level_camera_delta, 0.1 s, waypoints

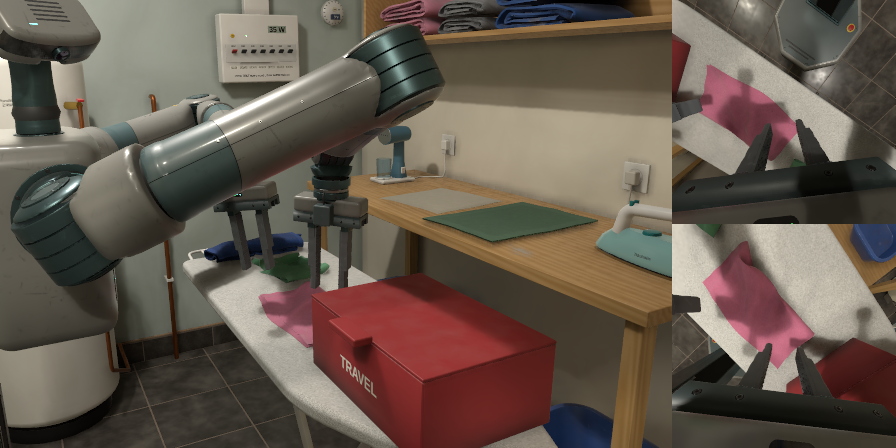R -19 393 1059, -4 100 1, 93 4 -36, 44. L -169 393 1182, 13 99 0, -92 13 36, 44. Base. Camera 1369, 0 25 97, 100 2 0

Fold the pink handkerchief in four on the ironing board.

R505503516498516501500 L506502490502515501500 B500500500
